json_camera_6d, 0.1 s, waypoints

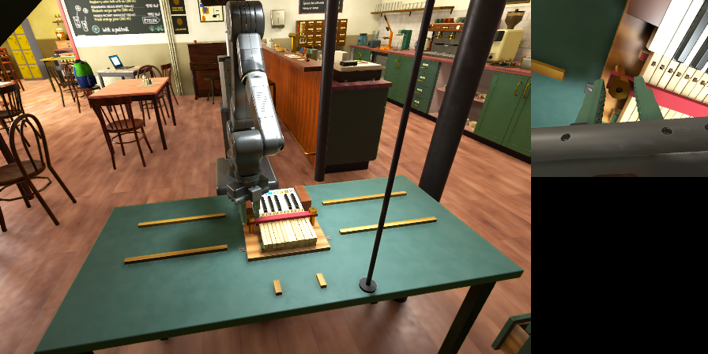R -46 115 816, 3 87 49, 82 -30 49, 32. Base. Camera 1323, -3 -87 -49
{"arm": {"position": [-0.046, 0.115, 0.816], "rotation": [-0.574, -0.390, 0.721, 0.819, -0.301, 0.489], "gripper": 0.032}, "base": [0.000, 0.000, 0.000]}

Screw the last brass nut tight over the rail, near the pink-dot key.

{"arm": {"position": [-0.045, 0.115, 0.816], "rotation": [-0.874, -0.219, 0.433, 0.485, -0.439, 0.756], "gripper": 0.032}, "base": [0.000, -0.001, 0.000]}
